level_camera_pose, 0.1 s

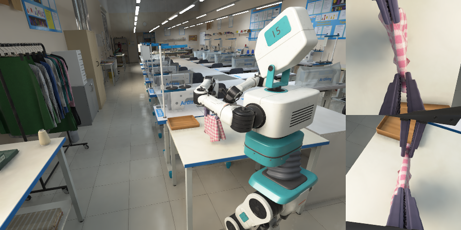R 286 516 1205, -23 82 52, 91 0 40, 2. L 233 534 1319, -2 100 6, -91 1 -41, 11. Base. Camera 743, -2 37 93, 100 5 0
R571629551477582552591500540002 L558633580498600506409501459011 B500500500

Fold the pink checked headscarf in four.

R571629551477582552591500541000 L558633580498600506409501459005 B475499568
